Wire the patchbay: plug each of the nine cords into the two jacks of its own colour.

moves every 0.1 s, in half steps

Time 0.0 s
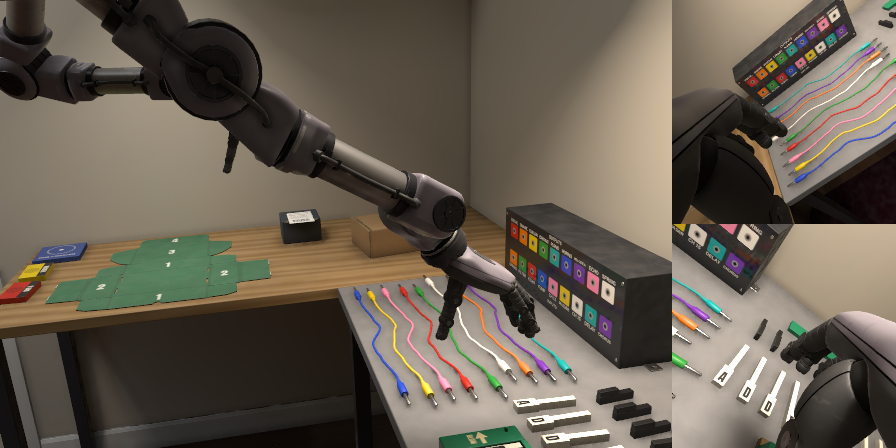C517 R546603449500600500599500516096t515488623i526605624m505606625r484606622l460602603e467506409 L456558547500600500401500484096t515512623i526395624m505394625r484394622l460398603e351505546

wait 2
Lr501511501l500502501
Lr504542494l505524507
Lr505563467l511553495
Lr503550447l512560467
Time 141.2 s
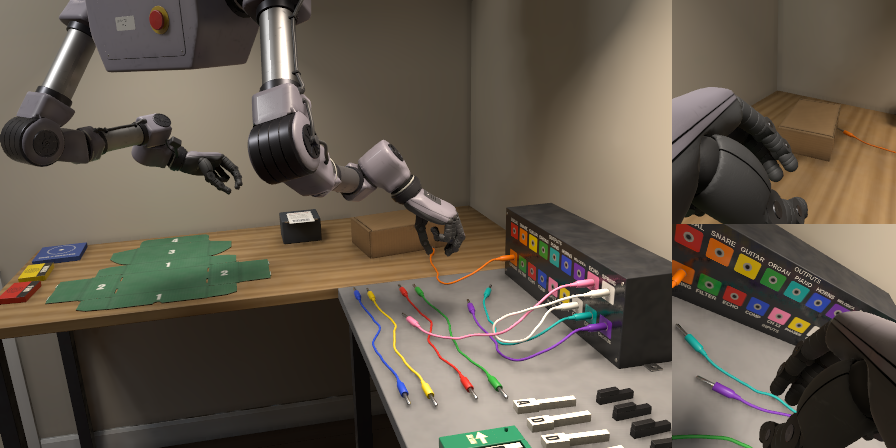C517 R547608548503600508599498489023t515528624i522566625m505566625r489540566l473538559e477540480 L428586627562575475443521421022t515472624i522435625m505434625r489460566l473462559e346540550

hold
hold
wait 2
R502500501
hold
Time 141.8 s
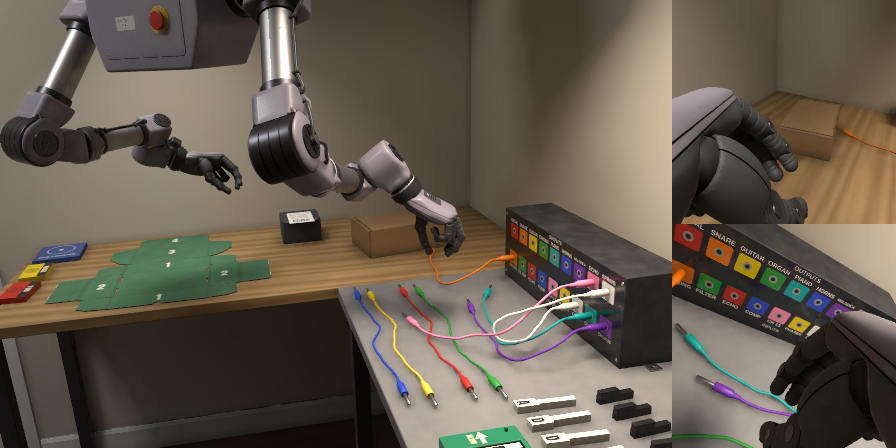C517 R547608548503600508599498489023t515528624i522566625m505566625r489540566l473538559e477540480 L428586627562575475443521421022t515472624i522435625m505434625r489460566l473462559e346540550

R502498501
hold
hold
hold
B499496504
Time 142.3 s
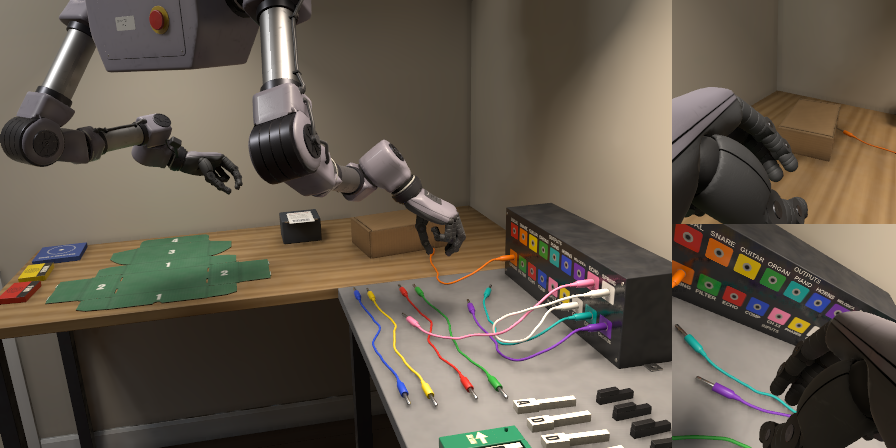C517 R547608548503600508599498489023t515528624i522566625m505566625r489540566l473538559e477540480 L428586627562575475443521421022t515472624i522435625m505434625r489460566l473462559e346540550

B495485514
B490469528
B486455540
B485450545
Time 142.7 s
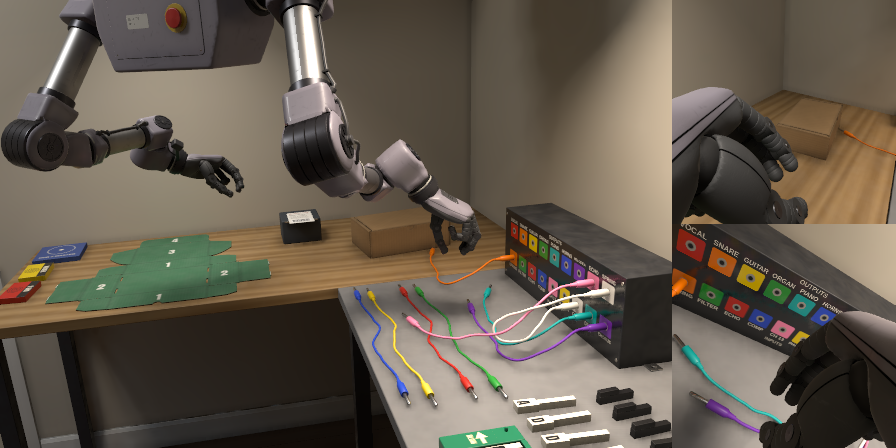C517 R554608548502600508600498496023t515528624i522566625m505566625r489540566l473538559e490540476 L430586618563575480449521417022t515472624i522435625m505434625r489460566l473462559e354540536

B486453542
B489461535
B493475523
hold
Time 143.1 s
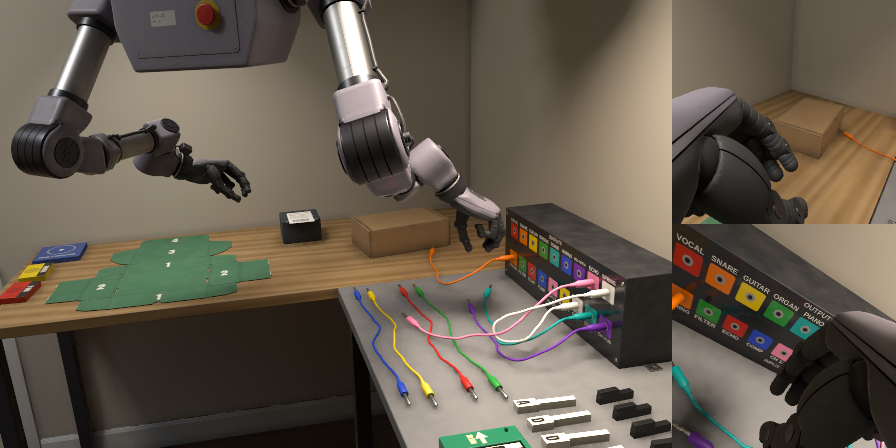C517 R568607549501600508600498507023t515528624i522566625m505566625r489540566l473538559e510540471 L437586605565574487458521412022t515472624i522435625m505434625r489460566l473462559e368540516

hold
hold
hold
hold
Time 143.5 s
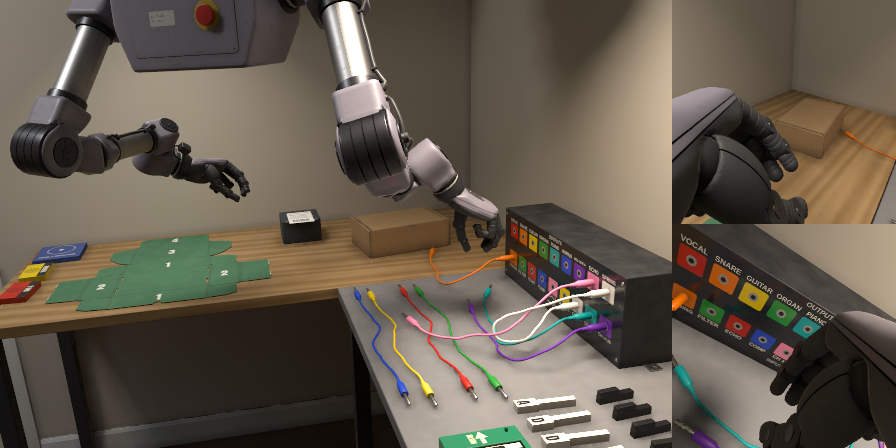C517 R567608550501600508600498507023t515528624i522566625m505566625r489540566l473538559e510540471 L436586606565575486458521412022t515472624i522435625m505434625r489460566l473462559e368540517

hold
R500502500
R500508500
R499528502
R498552503
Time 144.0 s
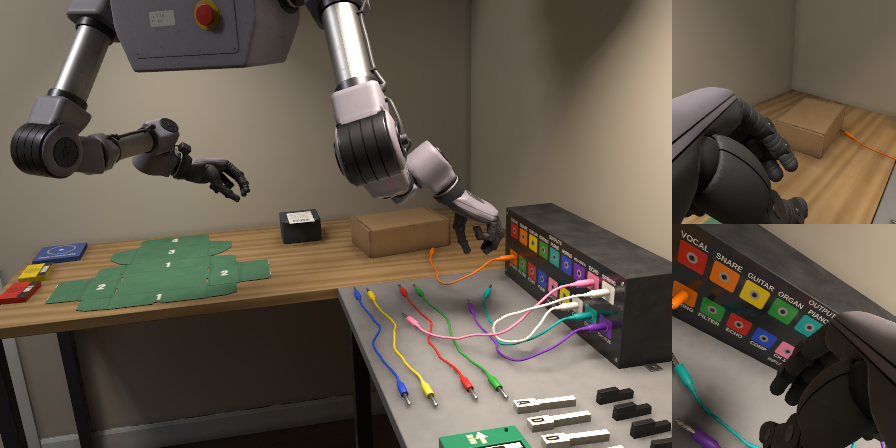C517 R567610550501600508600498507023t515528624i522566625m505566625r489540566l473538559e509541472 L436586606565575486458521412022t515472624i522435625m505434625r489460566l473462559e368540516

R498580503
R498592503
R499592502
R499574502
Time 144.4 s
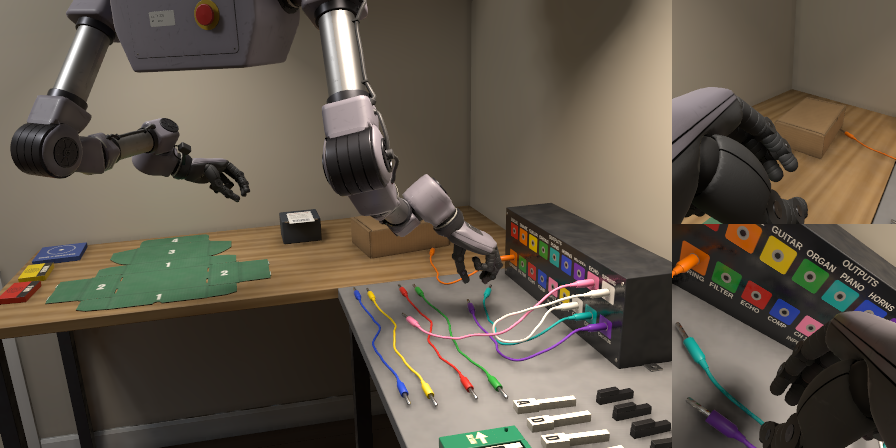C517 R566628551501600508600498507023t515528624i522566625m505566625r489540566l473538559e505547480 L436586606565575487458521412022t515472624i522435625m505434625r489460566l473462559e368540516

R500550500500498500500
R501530498
R501514498
R500504500
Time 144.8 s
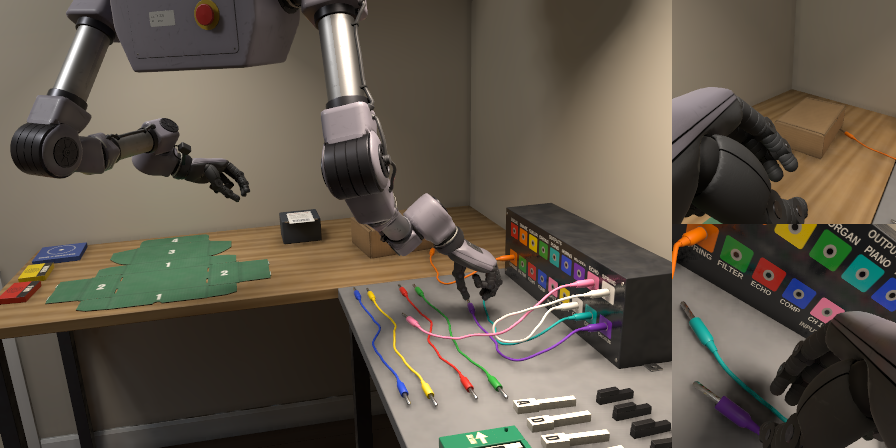C517 R566636551501600508600498508023t515528624i522566625m505566625r489540566l473538559e504549483 L436586606565575486458521412022t515472624i522435625m505434625r489460566l473462559e368540516

hold
hold
hold
R500510504500504500500
R499520511500510500500
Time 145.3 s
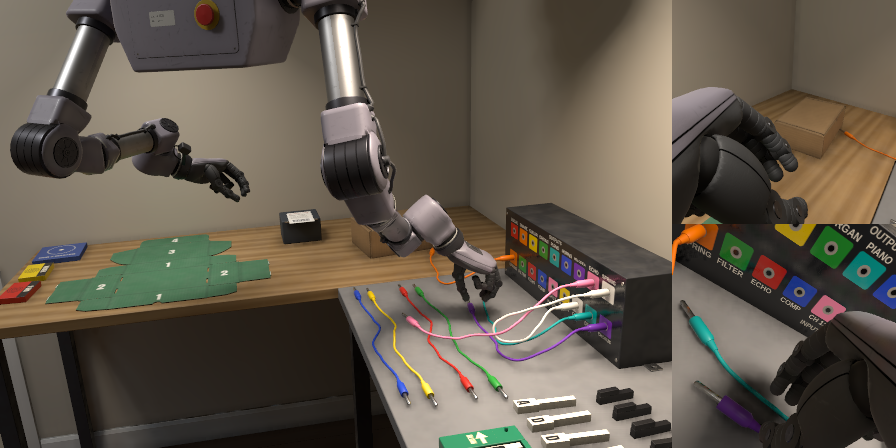C517 R566636551501600508600498507023t515528624i522566625m505566625r489540566l473538559e504549484 L436586606565575486458521412022t515472624i522435625m505434625r489460566l473462559e368540516

R496530519500514500500
R498536520500516500500
R499536513500510500500
R499530506500504500500
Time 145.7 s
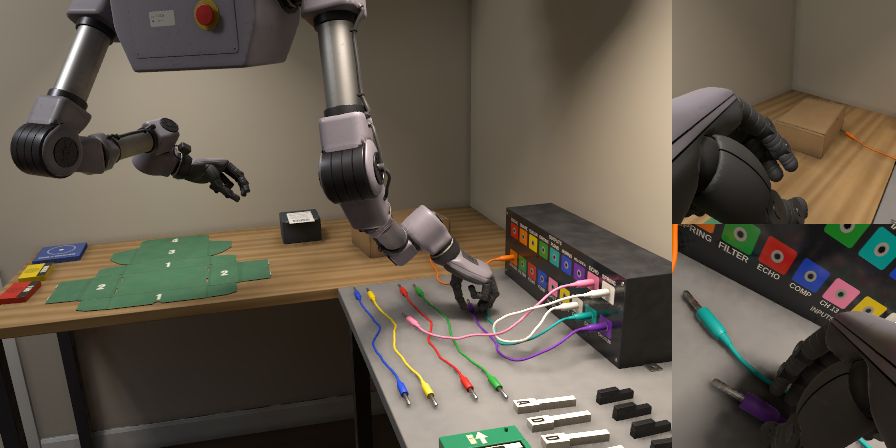C517 R566644554502600508600498497023t515528624i522566625m505566625r489540566l473538559e503553493 L436586606565575487458521412022t515472624i522435625m505434625r489460566l473462559e368540516

R500522500500502500500
R500514500
R500508500
Rt500503500i500497500m500498500
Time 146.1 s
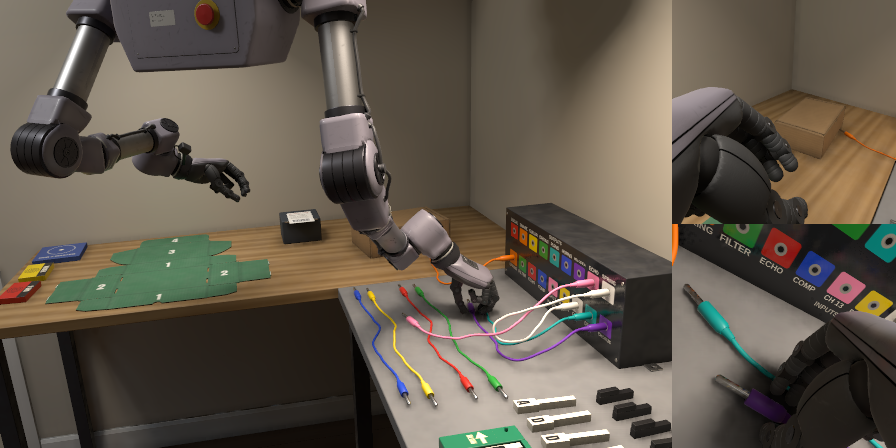C517 R566646555502600508600499496023t515527624i522566625m505565625r489540566l473538559e503554495 L436586606565575486458521412022t515472624i522435625m505434625r489460566l473462559e368540516

Rt500504500i500496500m500496501
Ri500496500
Rt501505500i500496500m500496500
Rt501506500i500496500m500495500
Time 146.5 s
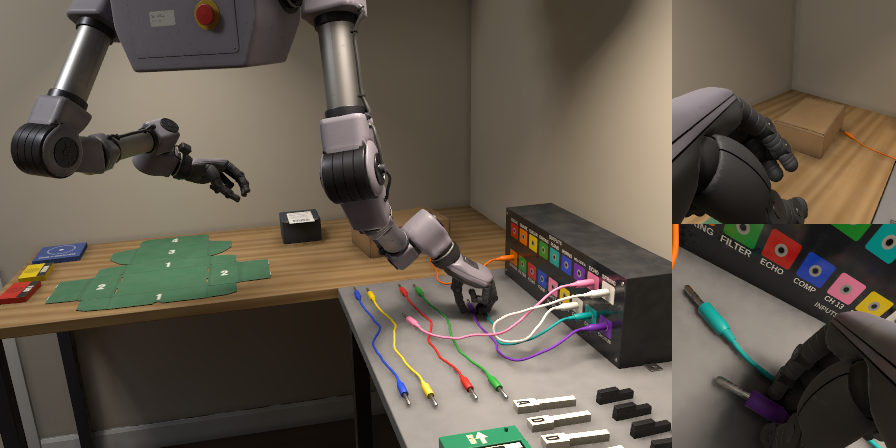C517 R566646555502600508600499497018t514528625i522561625m505561625r489540566l473538559e503554495 L436586606565575486458521412022t515472624i522435625m505434625r489460566l473462559e368540516

Rt501507500i500495500m500495500
Rt501507499i500495500m500496500
Rt501508499i500495500m500495500
Rt501509499i500495500m500495500
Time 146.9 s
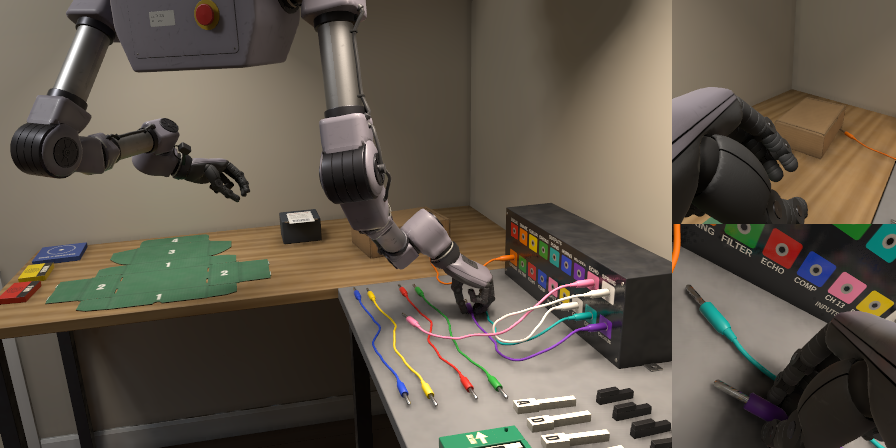C517 R566646555501600509600499497011t513529625i521556626m505555625r489540566l473538559e503554494 L436586606565575486458521412022t515472624i522435625m505434625r489460566l473462559e368540516

Rt502504499i500500499m500495500
R500510496t502511497i500496498m500498499
Rt504526491i499490496m500493496r500500498l500500498
Rt505538483i499484493m500488492r500500497
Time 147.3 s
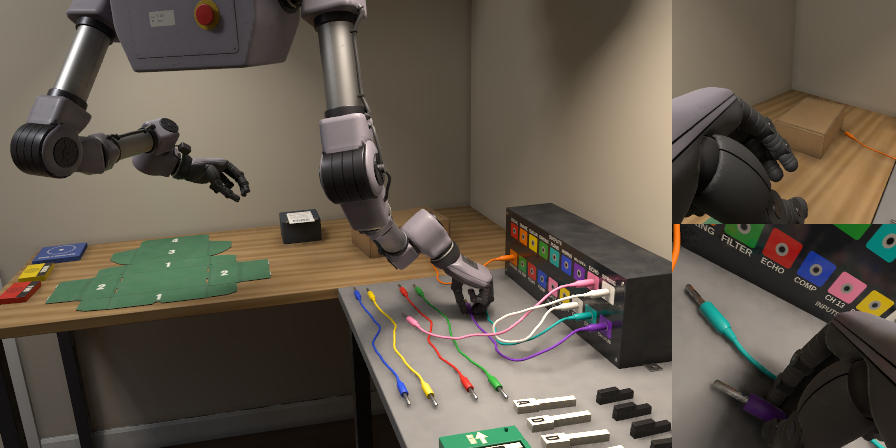C517 R566646555501600509600499497009t514530625i521554625m505553625r489540565l473538559e503554494 L436586606565575486458521412022t515472624i522435625m505434625r489460566l473462559e368540516

Rt506540481i499483492m500486491l500500497
Rt506538482i499482492r500500497
Rr500500497l500500498
Rl500500498
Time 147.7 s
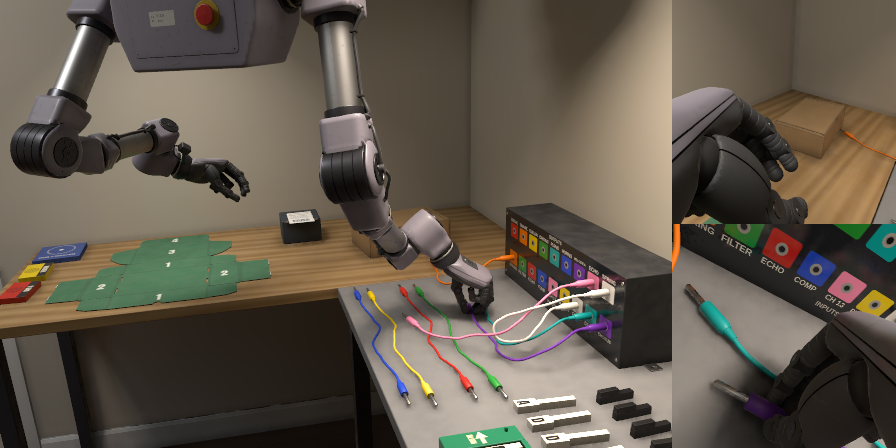C517 R566646555501600509600499496006t514532624i521554625m505552624r489540561l473538556e503554494 L436586606565575486458521412022t515472624i522435625m505434625r489460566l473462559e368540516

Rr500500497l500500498
hold
Rt502520493i499491496m500493496r500500499
Rt500499500i500499500m500499500r500500502l500500501
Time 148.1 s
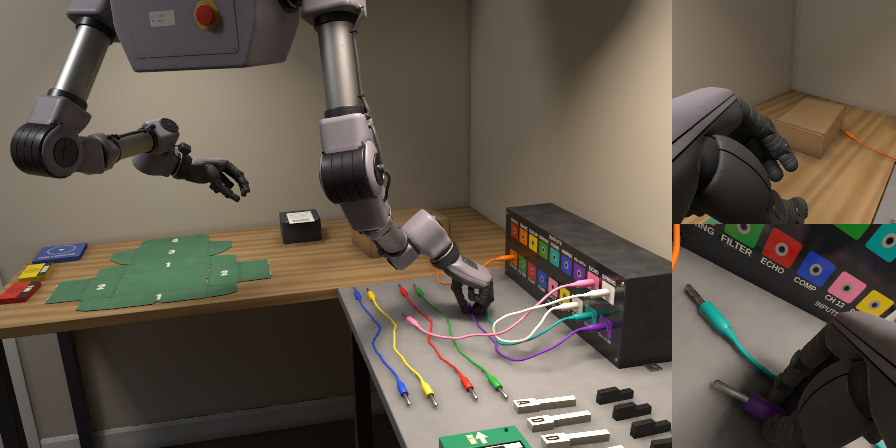C517 R566646555501600509600499496007t514532624i521554625m505553624r489540559l473538554e503554494 L436586606565575486458521412022t515472624i522435625m505434625r489460566l473462559e368540516

Ri500501500m500501500r500500502
hold
Rt500500499i500501500m500501500
Rt500499500i500501500m500501500
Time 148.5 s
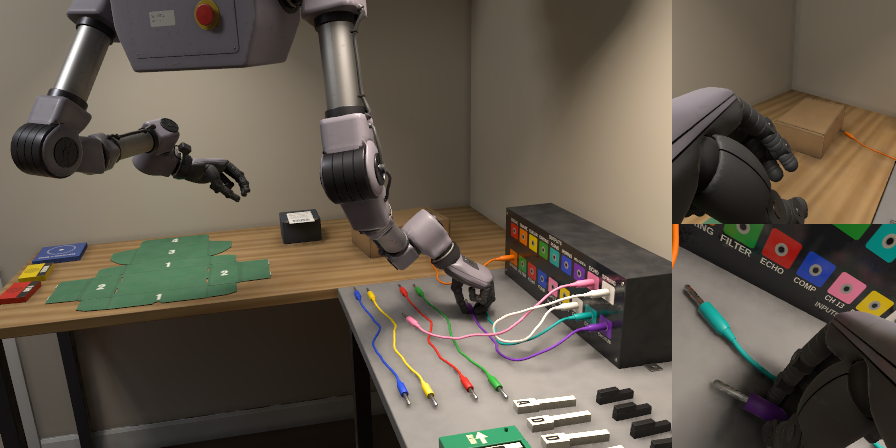C517 R566646555502600509600499496011t514529624i521556626m505554624r489540561l473538555e503554495 L436586606565575486458521412022t515472624i522435625m505434625r489460566l473462559e368540516

Rt500496500i501505500m500506500
Rt501496501i501509500m500510501r500500503l500500502
Rt501497501i501509500m500511501r500500504l500500503
Ri501507499m500509501r500500504l500500504
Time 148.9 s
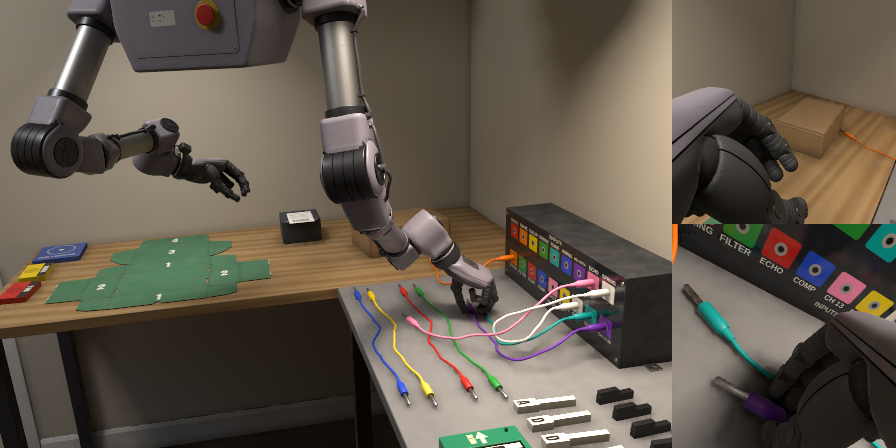C517 R566646555502600508600499496020t515529624i522565625m505563624r489540564l473538557e503554495 L436586606565575486458521412022t515472624i522435625m505434625r489460566l473462559e368540516

Ri500501500m500507501
Rt501501500m500502501r500500502
Rt501512497i499493499m500495499r500500499l500500499
Rt503524492i499488496m500488496r500500497l500500497
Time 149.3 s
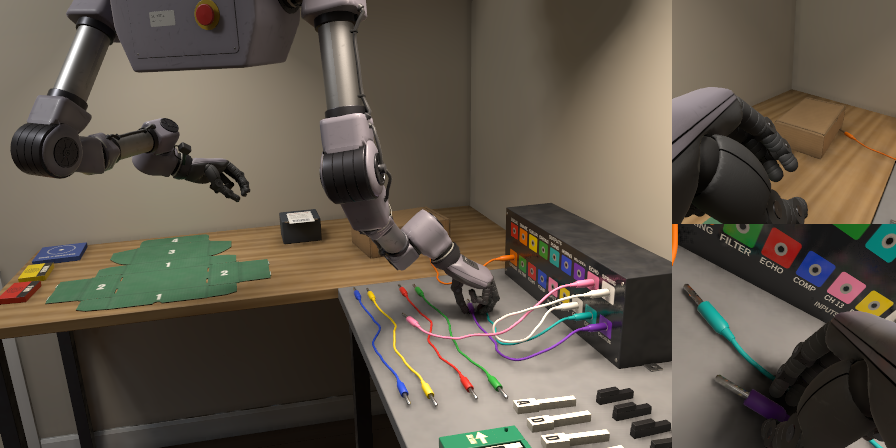C517 R566646555502600508600499496013t515534623i522562625m505563624r489540565l473538558e503554495 L436586606565575486458521412022t515472624i522435625m505434625r489460566l473462559e368540516

Rt504534485i499483494m500483493
Rt504527487i499485494m500488495r500500497l500500498
Ri499484494r500500497l500500498
Ri499483494m500489496l500500498
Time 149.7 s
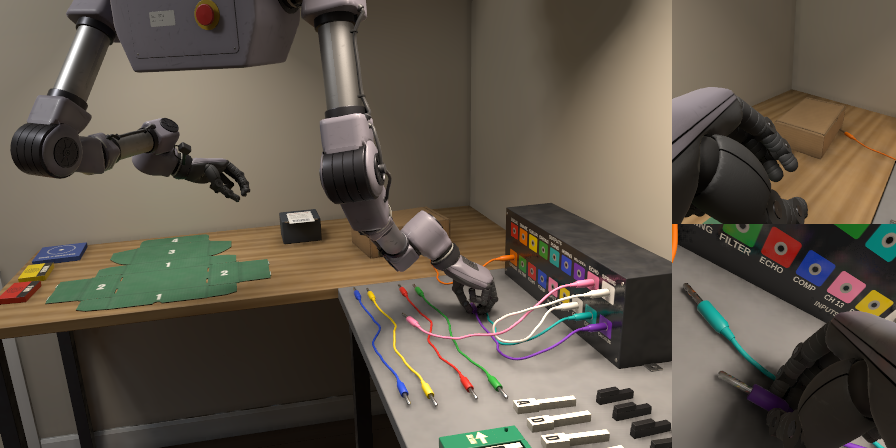C517 R566646555502600508600498496006t515539622i522561624m505559623r489540561l473538555e503554495 L436586606565575486458521412022t515472624i522435625m505434625r489460566l473462559e368540516

Rm500488495r500501497l500500498
Rt504525488l500501498
hold
R498502499r500501498l500501498
R498494499
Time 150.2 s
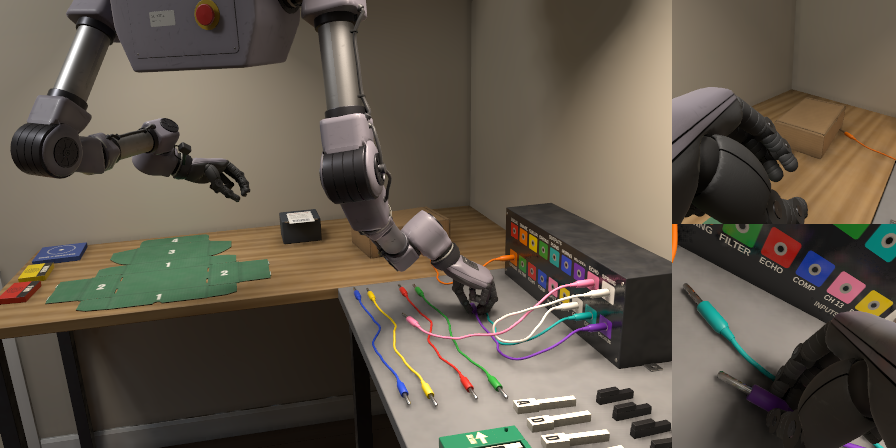C517 R566646555502600508600498496006t515539622i522561624m505559623r488541558l473539553e503554495 L436586606565575486458521412022t515472624i522435625m505434625r489460566l473462559e368540516

R498478499
R501458498500504500500t504523490i499485494m500490496r500501499l500501499
R505442496500512500500t503516494i499488496m500493498r500501499
R506428494500524500500m500493497l500501499
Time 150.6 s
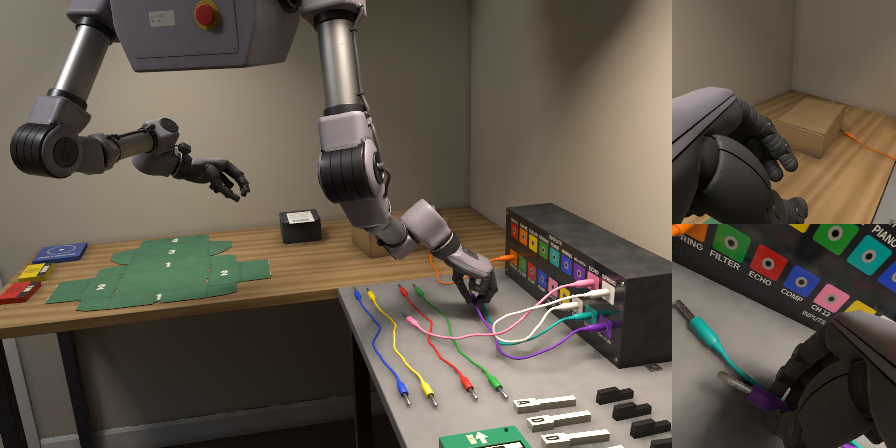C517 R566640554502600508600498494006t515539622i522561625m505559624r488542556l472539551e502552491 L436586606565575486458521412022t515472624i522435625m505434625r489460566l473462559e368540516

R506422490500538500500t503520491i499487495m500492496
R510418483500554500500t504524489i499485494m500490495
R513422473500564500500t504527486i499484493m500489494
R519424462500570500500
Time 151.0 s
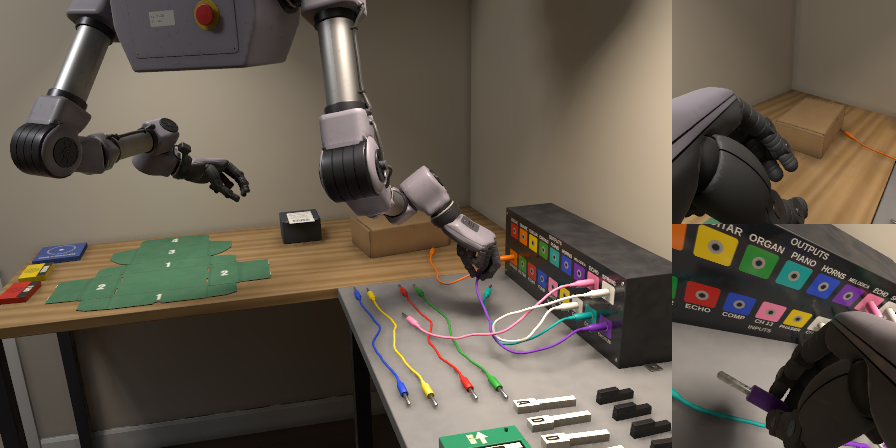C517 R568622550505600508591499459006t515538622i522560625m505558623r488543556l472540551e504551489 L436586606565575486458521412022t515472624i522435625m505434625r489460566l473462559e368540517

R525432452499572502500t505529486i498481493m500487494
R531440444499572502500
R537454438499572502500
R541470431499570502500
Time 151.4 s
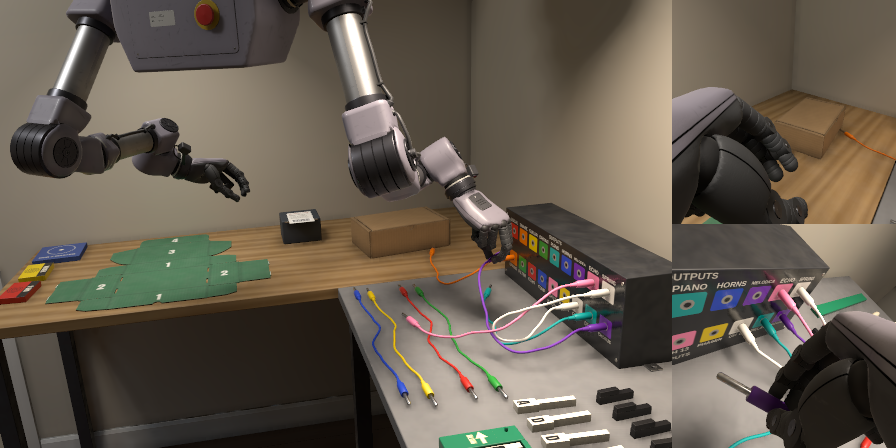C517 R574610539507600506559500420006t515539622i522560625m505558624r488543556l472540551e517548486 L436586606565575486458521412022t515472624i522435625m505434625r489460566l473462559e368540517

R545486429499566502500
R548504431498558499500
R547520441498546499500
R541532456499528502500
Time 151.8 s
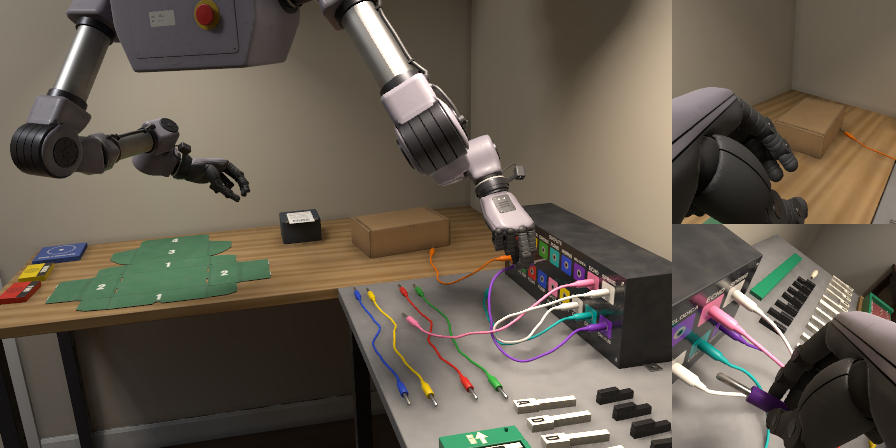C517 R584610525509600502522500402006t515539622i522560625m505558624r488543556l472540551e535538481 L436586606565575486458521412022t515472624i522435625m505434625r489460566l473462559e368540517

R529532473499512502500
R517524486
R507512495
R503506499t504522491i499485494m500490496
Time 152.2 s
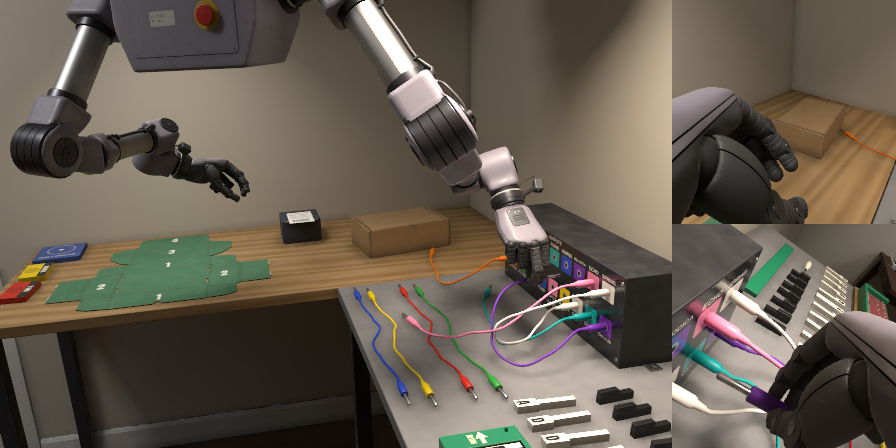C517 R588615522508600501516500401006t515538622i522560625m505558624r488543556l472540551e537538483 L436586606565575486458521412022t515472624i522435625m505434625r489460566l473462559e368540516

Rt504519492i499486494m500492496
hold
hold
hold
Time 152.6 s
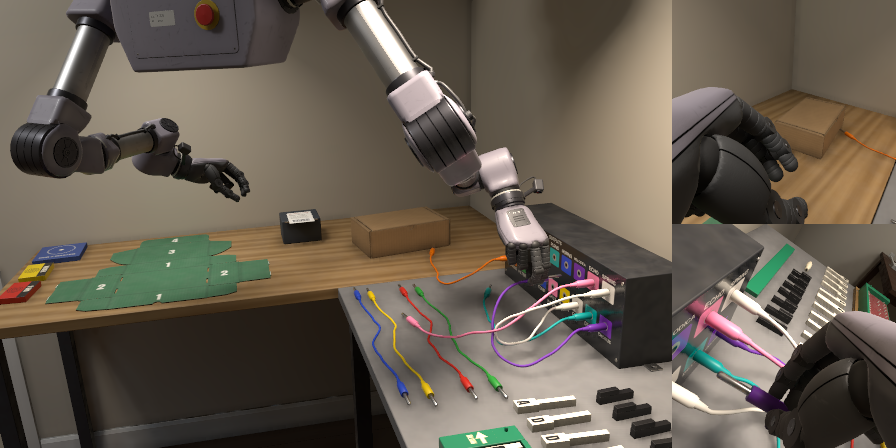C517 R588615522508600501516500401006t515538623i522560625m505558624r488543556l472540551e537538483 L436586606565575486458521412022t515472624i522435625m505434625r489460566l473462559e368540516

hold
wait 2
R508500502
R518500505501502503500
R532500509500504504500
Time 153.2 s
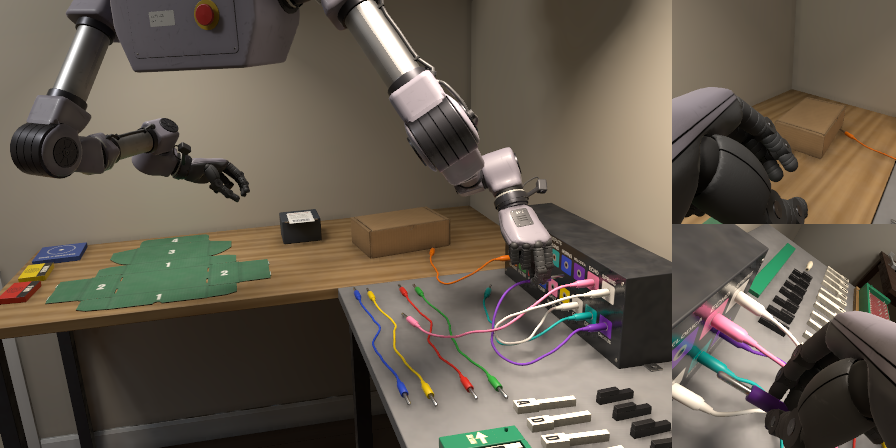C517 R590615522507600501516500401006t515538623i522560625m505558624r488543556l472540551e538538484 L436586606565575486458521412022t515472624i522435625m505434625r489460566l473462559e368540516

R540498511500504504500
R536498509
R529498505499500502500
R526500503
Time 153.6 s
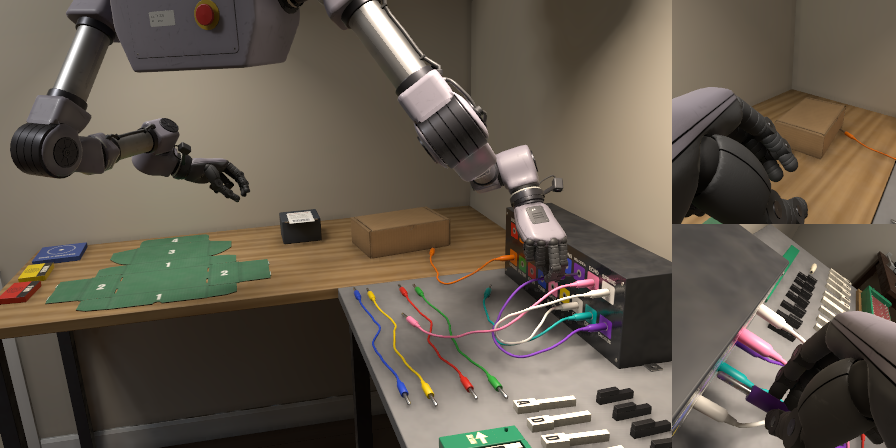C517 R597615524505600501514500401006t515538623i522560625m505558624r488543556l472540551e543538489 L436586606565575486458521412022t515472624i522435625m505434625r489460566l473462559e368540516

R525500505
R520498505
R512498502
R508498502t503521491i499485494m500491496
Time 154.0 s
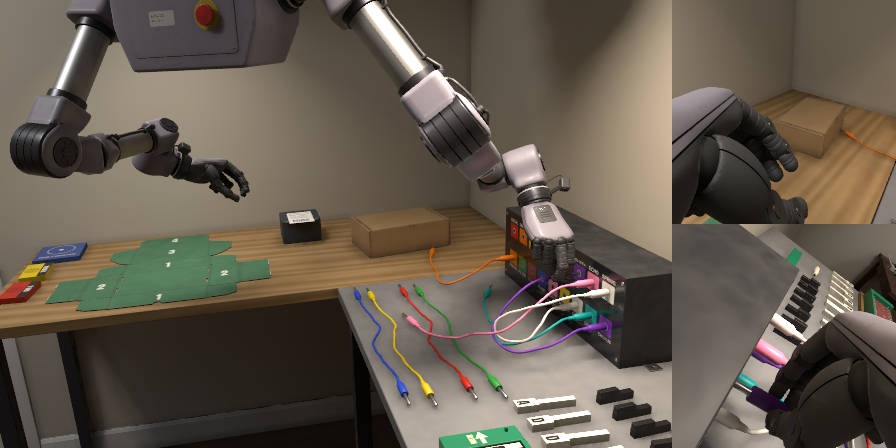C517 R600615524505600500514500401006t515538623i522560625m505558624r488543556l472540551e544538491 L435586606565575486458521412022t515472624i522435625m505434625r489460566l473462559e368540516

Rt504524489i499484493m500489495
Rt505528487i499482492m500488494
Rt505529486i498481492m500487494
Rt505530485m500487493
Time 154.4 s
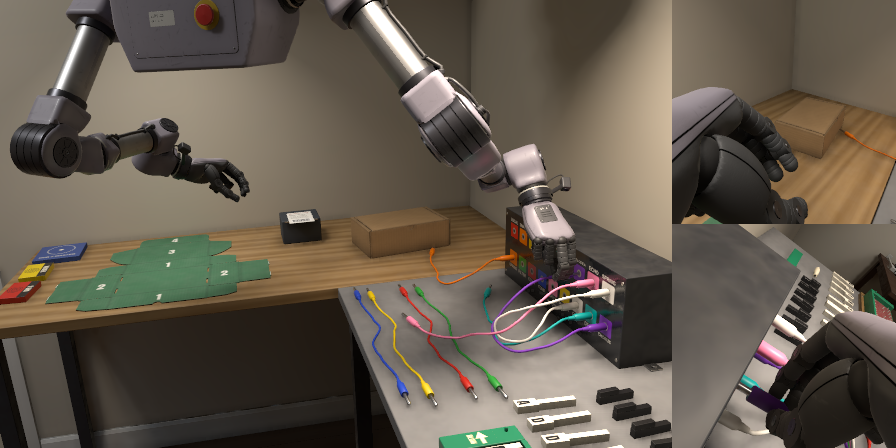C517 R601615524505600500514500401006t515538623i522560625m505558624r488543556l472540551e545538491 L435586606565575486458521412022t515472624i522435625m505434625r489460566l473462559e368540516

R505500503t505531484i498480491m500486493
R510498503
R510498503t506531484
R508496502
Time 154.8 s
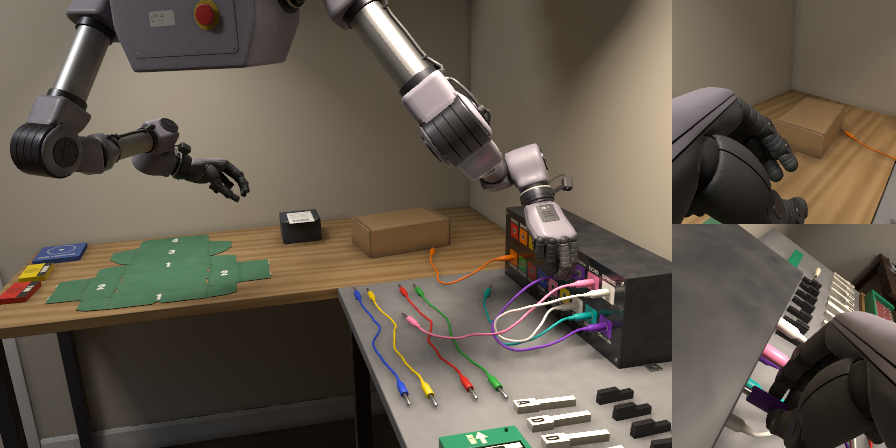C517 R602615525505600500514500401006t515538623i522560625m505558624r488543556l472540551e545538492 L435586606565575486458521412022t515472624i522435625m505434625r489460566l473462559e368540516

R505498503
hold
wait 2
R502502501t507534481i498478490m500484491
R500504500t507535480
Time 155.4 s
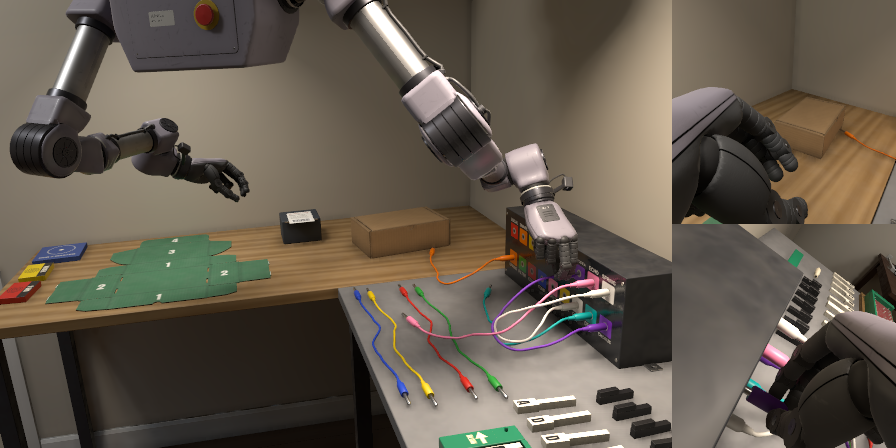C517 R602615525505600500514500401005t515538623i522560625m505558624r488543556l472540551e545538492 L435586606565575486458521412022t515472624i522435625m505434625r489460566l473462559e368540516

R500504500i498477489
Rt505527487i499482493m500488494
Rt502510497i500494498m500496498
R500502500t500499500i500501500m500501500
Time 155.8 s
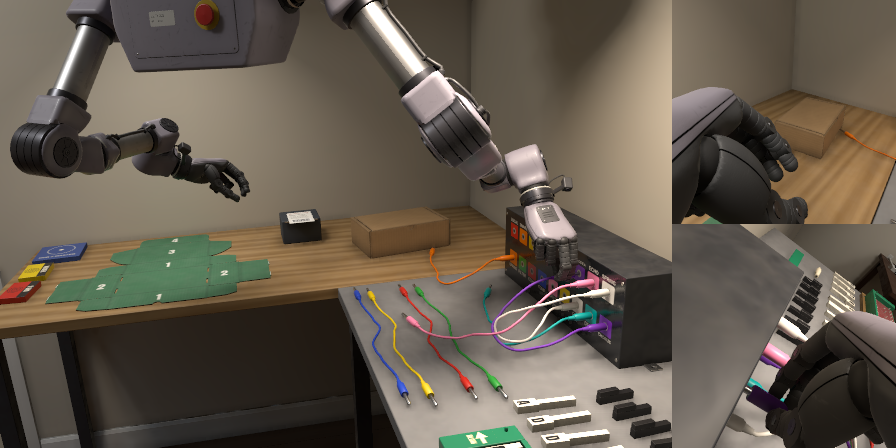C517 R602615525505600500514500401007t515538623i522561625m505559624r488543556l472540551e545538492 L436586606565575486458521412022t515472624i522435625m505434625r489460566l473462559e368540516

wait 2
Rt500500499i500501500m500501500
Rt500498500i500502500m500502500
Ri500502500m500502500
R498502499500502500500t500498500i500502500m500502500
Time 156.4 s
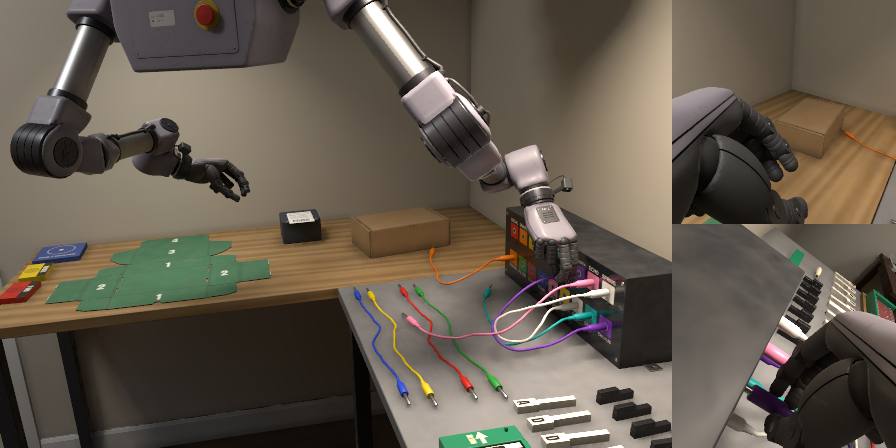C517 R602616525505600501514500401013t515535623i522564625m505562624r488543556l472540551e545539492 L436586606565575486458521412022t515472624i522435625m505434625r489460566l473462559e368540516

R484502496500510496500i500500499m500501500
R473502492501516494500i500499500
R477502492500512496500t500498501r500499503l500499503
Rt501497502i500501501m500500501r500497510l501498509
